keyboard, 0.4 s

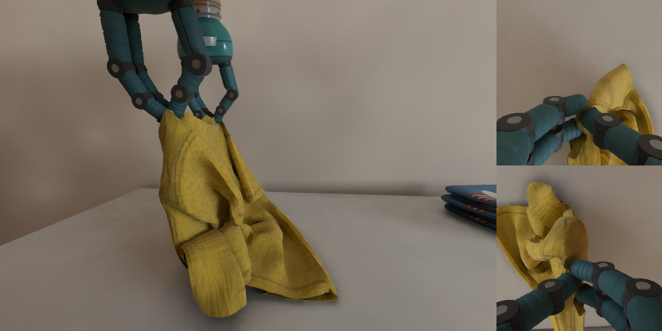R -88 -32 224, 3 97 24, -99 0 11, 0, tips 0 -9 144, 12 1 146, -12 3 146. L -68 -35 381, 2 96 28, 99 1 -10, 0, tips 0 9 145, 12 -2 146, -12 -3 146. Base. Head 6 9. Camera 977, 0 15 99, 100 0 0

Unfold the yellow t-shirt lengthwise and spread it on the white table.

R> d29 r51 s6 i4 L> d27 r51 s5 i3 l1
